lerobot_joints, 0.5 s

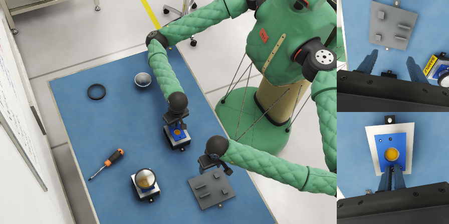R joints 64 15 -63 101 -113 112 162, 712 97 76, 0 0 -100, 100 6 0, 8. L joints 86 64 -79 111 91 -97 -49, 714 383 171, 0 0 -100, 100 -9 0, 67. Torso joints 580. Base. Camera 1253 829 1766, -28 -41 -87, -87 49 5
{"right_j1.pos": 64.4, "right_j2.pos": 15.1, "right_j3.pos": -63.4, "right_j4.pos": 101.4, "right_j5.pos": -112.5, "right_j6.pos": 112.0, "right_j7.pos": 162.3, "right_grip.pos": 7, "left_j1.pos": 86.3, "left_j2.pos": 64.3, "left_j3.pos": -79.0, "left_j4.pos": 111.1, "left_j5.pos": 90.8, "left_j6.pos": -97.5, "left_j7.pos": -48.7, "left_grip.pos": 61, "t1.pos": 579.7, "forward.pos": 0.0, "left.pos": 0.0, "turn_left.pos": 0.0}

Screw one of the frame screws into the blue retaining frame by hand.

{"right_j1.pos": 65.6, "right_j2.pos": 15.6, "right_j3.pos": -64.7, "right_j4.pos": 101.3, "right_j5.pos": -111.3, "right_j6.pos": 110.9, "right_j7.pos": 151.5, "right_grip.pos": 21, "left_j1.pos": 86.3, "left_j2.pos": 64.3, "left_j3.pos": -79.0, "left_j4.pos": 111.1, "left_j5.pos": 90.8, "left_j6.pos": -97.5, "left_j7.pos": -48.7, "left_grip.pos": 61, "t1.pos": 579.7, "forward.pos": 0.0, "left.pos": 0.0, "turn_left.pos": 0.0}
